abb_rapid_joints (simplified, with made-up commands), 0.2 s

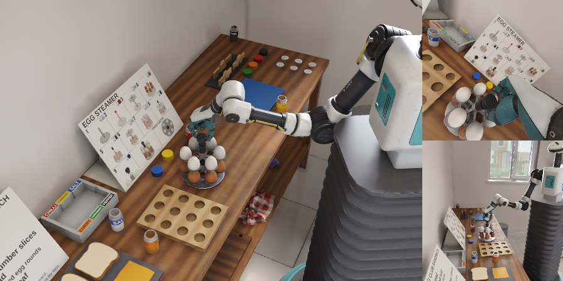R joints 17 6 93 -8 -76 22, 527 -307 185, 0 0 -100, 92 -39 -1, 18, tips 14 23 124, 15 69 125, 7 44 66, -9 40 59, -21 39 53. Torso joints 445. Base. Camera 540 918 1268, -3 -74 -67, -100 5 -1
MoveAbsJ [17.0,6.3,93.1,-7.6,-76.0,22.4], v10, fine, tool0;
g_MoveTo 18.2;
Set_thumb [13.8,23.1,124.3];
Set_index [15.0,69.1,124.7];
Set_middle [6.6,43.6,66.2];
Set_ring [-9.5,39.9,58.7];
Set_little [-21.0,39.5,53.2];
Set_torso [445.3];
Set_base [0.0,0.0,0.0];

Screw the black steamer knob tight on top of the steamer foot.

MoveAbsJ [20.8,0.1,85.6,-26.7,-80.5,45.5], v400, fine, tool0;
g_MoveTo 3.0;
Set_thumb [17.3,41.0,120.1];
Set_index [17.0,54.5,120.9];
Set_middle [6.6,43.6,64.0];
Set_ring [-9.6,40.0,58.1];
Set_little [-20.9,40.3,51.9];
